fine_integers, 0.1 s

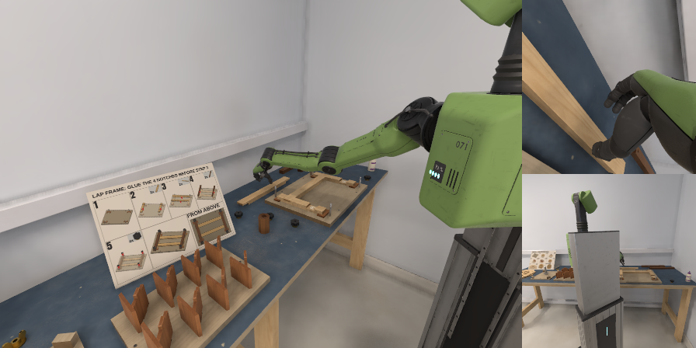R 474 -717 73, -35 -40 -85, 76 -65 0, 57, tips 15 11 124, 24 83 126, 6 82 126, -10 40 66. Base. Camera 488 424 567, 1 -93 -37, -100 1 -3
47415,-71715,7267,25570,11817,-7358,5704,1518,1061,12424,2387,8297,12553,595,8234,12561,-995,4018,6554,0,0,0

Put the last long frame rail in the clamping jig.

47286,-71762,7196,25604,11759,-7375,5723,1530,1031,12426,2386,8315,12553,592,8252,12564,-997,4017,6563,0,0,5
